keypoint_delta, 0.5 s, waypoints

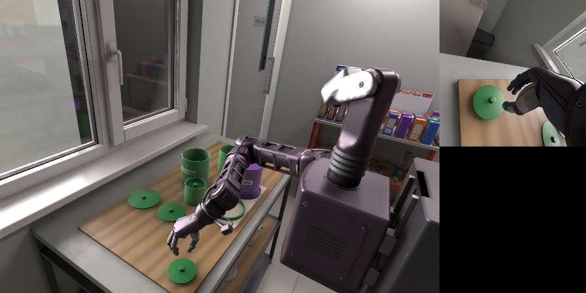R -53 583 524, -7 100 -1, -97 -7 -22, 22, tips 12 22 105, 20 57 105, 6 57 105, -8 34 55, -18 32 50. Base. Camera 667, 4 43 90, 100 -9 0

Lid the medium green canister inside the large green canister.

R500515487503499500495498496t500500500i500500500m500500500r500500500l500500499 B500500500
